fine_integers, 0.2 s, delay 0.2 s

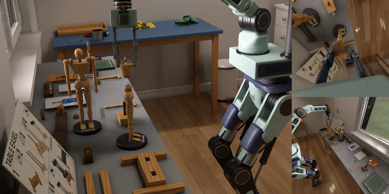R 659 262 322, 6 26 -97, -99 12 -3, 46. Base. Camera 858 1607 723, -18 -91 -37, -98 21 -5
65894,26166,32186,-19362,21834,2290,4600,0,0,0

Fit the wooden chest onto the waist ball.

65982,28500,31322,-18367,22591,2522,3639,11,-3,0
